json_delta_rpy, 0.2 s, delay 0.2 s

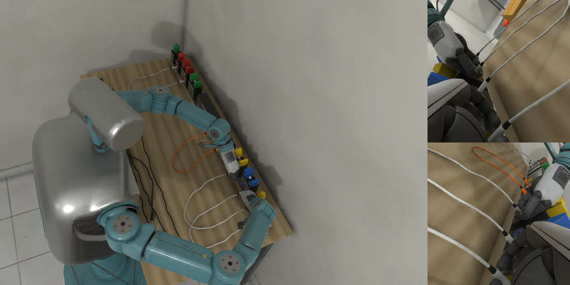R 569 -200 52, 22 -3 -97, 10 99 -1, 7, tips 16 31 106, 18 61 109, 6 44 65. L 572 -32 51, 22 2 -97, -7 100 0, 6, tips 17 -32 106, 18 -62 108, 7 -44 65. Base. Camera 59 -645 1295, 33 51 -80, 91 -41 11

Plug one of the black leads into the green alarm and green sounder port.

{"right": {"position": {"x": -3.2, "y": 0.4, "z": 7.8}, "grip": 0.06, "middle": {"middle_x": 0.0, "middle_y": 0.5, "middle_z": 1.9}}, "left": {"position": {"x": -3.5, "y": -0.2, "z": 7.7}, "thumb": {"thumb_x": -0.1, "thumb_y": -1.2, "thumb_z": -0.1}, "middle": {"middle_x": 0.0, "middle_y": -0.7, "middle_z": 2.0}}}
